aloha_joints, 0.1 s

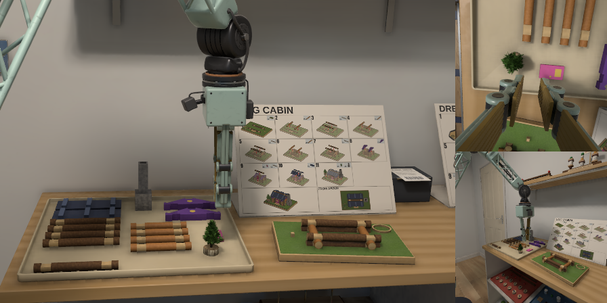R joints 44 27 111 0 41 49, 523 -486 946, 1 -2 -100, 100 -6 1, 26. Torso joints 18. Base. Camera -664 -278 1355, 95 -17 -25, -17 -98 3
[0.775, 0.474, 1.936, -0.008, 0.709, 0.863, 0.15, 0.018, 0.000, 0.000, 0.000]

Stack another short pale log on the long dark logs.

[0.723, 0.443, 2.020, 0.003, 0.681, 0.881, 0.15, 0.018, 0.000, 0.000, 0.000]
